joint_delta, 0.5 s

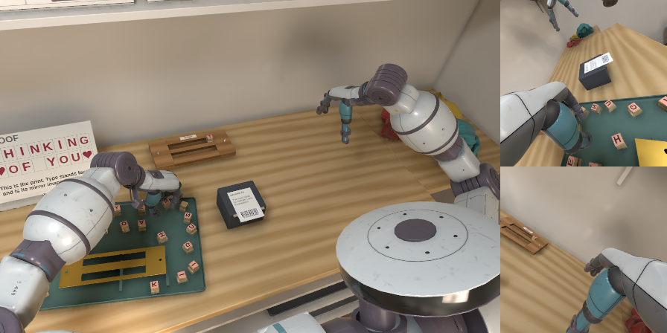R joints 107 55 -40 117 -116 101 -135, 721 -282 245, 0 0 -100, 100 0 0, 119, tips 21 -14 152, 30 130 154, 6 130 155. L joints 137 67 -102 108 116 -56 -39, 691 265 70, -1 0 -100, -31 95 0, 15, tips 22 -33 153, 23 -83 155, 9 -55 93. Torso joints 276. Base. Camera -13 418 1018, 60 -35 -72, -39 -91 12

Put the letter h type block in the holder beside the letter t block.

R499500500499500499499500 L517579487568498486485499t500500500i500500500m500500500 B500500500
